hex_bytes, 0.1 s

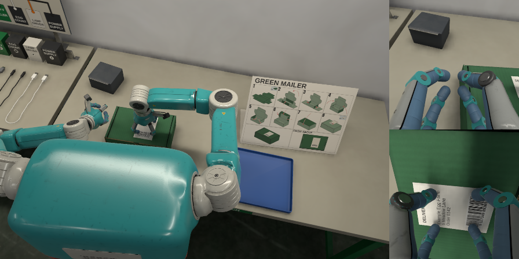R -134 1039 732, 1 99 14, -78 10 -62, 65, tips 0 -40 123, 40 0 122, 0 39 122, -40 0 123. L -310 990 766, 16 51 85, 70 -67 26, 20, tips 0 16 123, 17 0 123, 0 -17 123, -16 0 123. Base. Camera 1983, 5 82 57, 100 -6 0

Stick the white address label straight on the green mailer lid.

7D87DB7BD8008008007AD8008008008008008008008008008008008008B57F888E80084C813D7E800800800800800800800800800800800800800800800
